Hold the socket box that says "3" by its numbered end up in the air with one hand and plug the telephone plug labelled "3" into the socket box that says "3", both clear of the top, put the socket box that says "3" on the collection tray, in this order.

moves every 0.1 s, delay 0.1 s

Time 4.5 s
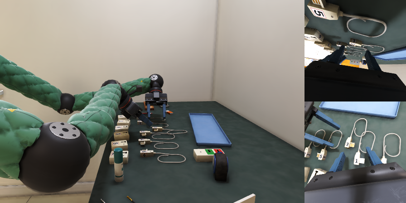C512 R493573472564571530542500409064e453539329 L503574493502571429600500503063e379563525

hold
L499498499
R499497498 L499497498
R498496498 L498497498
hold
R499498499
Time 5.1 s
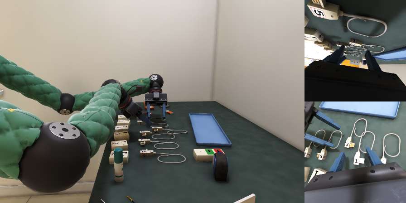C512 R492572472564571530542500409064e453539329 L503574493502571430600500503063e378563525

hold
R499499499500500500460 L500498498500500500493
R499502499500500500460 L500503495
R499506499500500500460 L500509490
R500508499500500500460 L500514486
R500509499501500500474 L501515485
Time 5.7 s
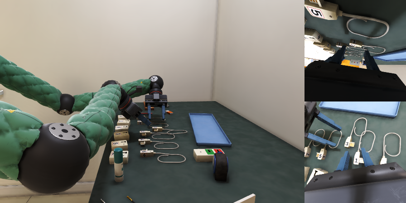C512 R493575472564571530542500409024e453541329 L504577490502571429600500503056e378565524

R500510500 L501515486500499500500
R499511499500500500500 L500512487500499500460e505508487
R499511499 L499506492500500500460
R499511499 L499501496500500500465
R500507500
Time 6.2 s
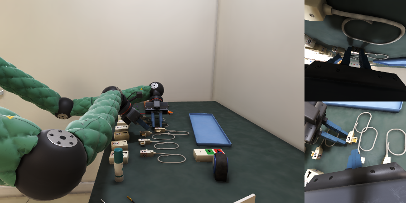C512 R493581472564571530542500409000e451544329 L504584485502571429600500503016e378568520

R499502500
hold
L500499500
R499502499
hold
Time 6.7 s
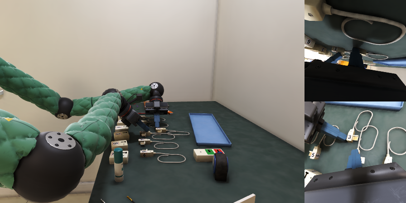C512 R493582472564570530542500409000e451544329 L504584485502571429600500504000e378568520

hold
hold
hold
L499497499
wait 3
L503496500500500500540
